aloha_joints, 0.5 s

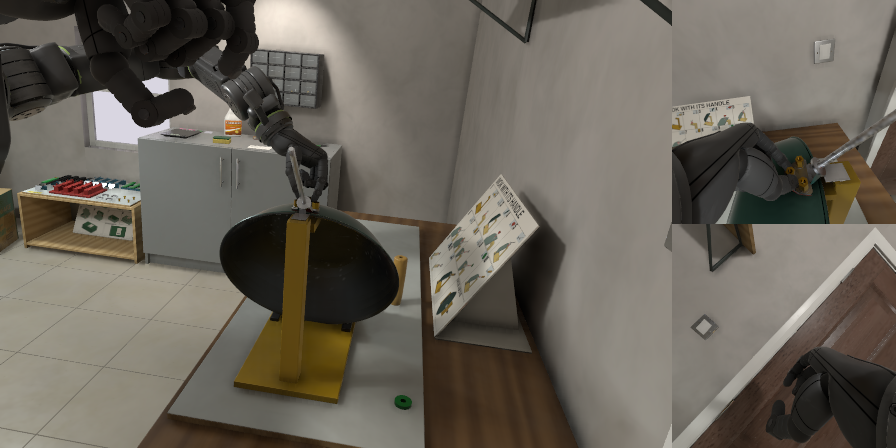R joints 84 63 -56 113 42 -65 50, 602 -279 509, 64 0 -77, 77 0 64, 11, tips 14 23 91, 14 56 92, 5 36 62, -8 34 55, -17 33 50. L joints 118 63 -121 114 67 -41 92, 564 215 313, 15 -50 -85, -95 -30 0, 0, tips 12 -30 104, 13 -48 106, 5 -37 61, -8 -34 55, -18 -33 49. Torso joints 784. Base. Camera 701 -532 538, -11 94 -33, 99 15 8
[2.059, 1.104, -2.118, 1.985, 1.162, -0.716, 1.601, 0.00, 0.012, -0.030, 0.104, 0.013, -0.048, 0.106, 0.005, -0.037, 0.061, -0.008, -0.034, 0.055, -0.018, -0.033, 0.049, 1.470, 1.102, -0.971, 1.975, 0.732, -1.131, 0.874, 0.13, 0.014, 0.023, 0.091, 0.014, 0.056, 0.092, 0.005, 0.036, 0.062, -0.008, 0.034, 0.055, -0.017, 0.033, 0.050, 0.784, 0.000, 0.000, 0.000]

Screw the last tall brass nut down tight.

[1.797, 1.037, -1.844, 1.545, 2.230, -0.824, 0.024, 0.00, 0.013, -0.034, 0.103, 0.014, -0.043, 0.104, 0.005, -0.037, 0.057, -0.008, -0.034, 0.051, -0.018, -0.033, 0.046, 1.470, 1.102, -0.971, 1.975, 0.732, -1.130, 0.874, 0.13, 0.014, 0.023, 0.091, 0.015, 0.055, 0.092, 0.005, 0.036, 0.062, -0.008, 0.034, 0.055, -0.018, 0.033, 0.050, 0.784, 0.000, 0.000, 0.000]
